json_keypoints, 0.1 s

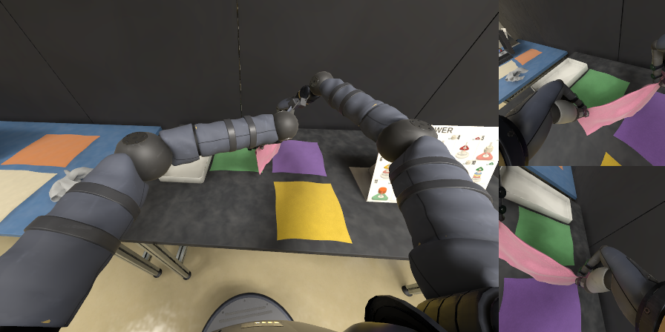R 745 -249 181, 8 -3 -100, 68 73 3, 0, tips 13 39 125, 17 52 126, 6 45 63, -10 43 56, -22 41 51. L 610 -122 180, 30 -23 -93, -68 -74 -4, 0, tips 15 -43 126, 16 -56 127, 6 -45 63, -11 -43 55, -22 -42 51. Base. Head -8 46. Camera 128 -11 579, 69 -10 -72, -14 -99 0
{"right": {"points": [734.6, -245.3, 300.8, 737.9, -256.6, 181.0, 751.6, -242.0, 181.7], "thumb": [13.0, 39.4, 124.9], "index": [17.4, 51.5, 125.7], "middle": [6.5, 44.7, 62.7], "ring": [-10.0, 42.9, 55.9], "little": [-21.8, 41.5, 50.8]}, "left": {"points": [574.1, -95.0, 291.2, 603.3, -129.6, 179.6, 616.8, -114.9, 180.3], "thumb": [15.4, -42.6, 125.6], "index": [15.9, -55.6, 126.7], "middle": [6.2, -45.3, 62.6], "ring": [-10.5, -42.8, 55.3], "little": [-22.0, -42.2, 50.6]}, "base": [0.0, 0.0, 0.000], "head": [-0.141, 0.802]}

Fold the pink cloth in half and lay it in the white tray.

{"right": {"points": [740.7, -245.6, 296.9, 743.1, -256.9, 177.1, 756.8, -242.3, 177.6], "thumb": [17.2, 61.2, 116.1], "index": [20.3, 30.2, 116.1], "middle": [6.5, 44.7, 63.1], "ring": [-10.0, 42.5, 55.9], "little": [-21.3, 41.2, 51.0]}, "left": {"points": [580.1, -95.6, 288.5, 608.6, -130.1, 176.7, 622.2, -115.4, 177.4], "thumb": [17.1, -66.2, 116.4], "index": [20.9, -30.1, 115.8], "middle": [6.2, -45.3, 62.7], "ring": [-10.7, -42.8, 55.3], "little": [-22.2, -42.1, 51.1]}, "base": [8.8, 0.0, 0.003], "head": [-0.140, 0.802]}
